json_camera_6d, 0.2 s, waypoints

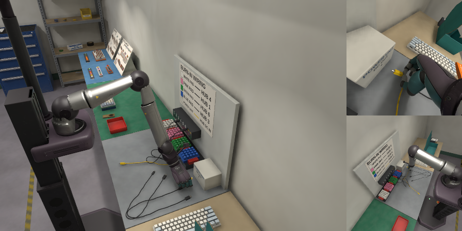R 74 357 1299, 22 73 65, 50 49 -72, 0, tips 16 38 107, 19 52 109, 7 44 67, -10 42 59, -21 41 54. Base. Camera 1838, -2 -84 -54
{"arm": {"position": [0.074, 0.357, 1.299], "rotation": [0.838, -0.480, 0.260, 0.500, 0.486, -0.717], "gripper": 0.000, "thumb": [0.016, 0.038, 0.107], "index": [0.019, 0.052, 0.109], "middle": [0.007, 0.044, 0.067], "ring": [-0.010, 0.042, 0.059], "little": [-0.021, 0.041, 0.054]}, "base": [0.000, 0.000, 0.000]}

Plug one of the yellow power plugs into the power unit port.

{"arm": {"position": [0.072, 0.360, 1.299], "rotation": [0.859, -0.446, 0.253, 0.473, 0.497, -0.728], "gripper": 0.001, "thumb": [0.018, 0.043, 0.104], "index": [0.020, 0.046, 0.105], "middle": [0.007, 0.044, 0.067], "ring": [-0.010, 0.041, 0.060], "little": [-0.021, 0.040, 0.054]}, "base": [0.000, 0.000, 0.000]}
